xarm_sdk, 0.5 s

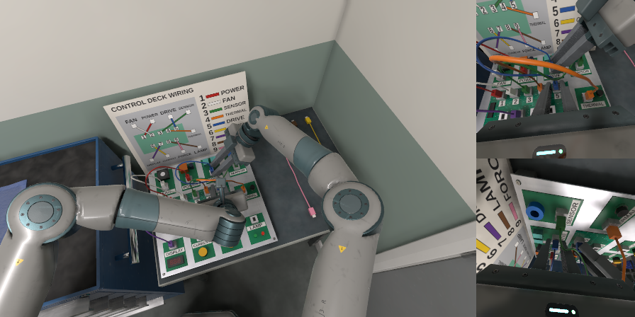R 721 -126 64, -16 63 -76, -97 -25 0, 25. L 650 -136 65, 68 17 -71, 24 -97 0, 22. Base. Camera 334 -225 805, 49 2 -87, -4 -100 -5
right.set_servo_cartesian([720.7, -126.0, 63.7, 179.8, 40.3, -75.8])
right.set_gripper_position(169)
left.set_servo_cartesian([649.8, -136.3, 64.8, 179.6, -44.4, 14.3])
left.set_gripper_position(144)
base.move(0.0, 0.0, 0.0)

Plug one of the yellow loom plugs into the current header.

right.set_servo_cartesian([702.0, -205.8, 142.3, 180.2, 31.8, -68.2])
right.set_gripper_position(78)
left.set_servo_cartesian([594.6, -150.5, 114.6, 179.7, -44.5, 14.3])
base.move(-0.1, 0.1, 0.0)
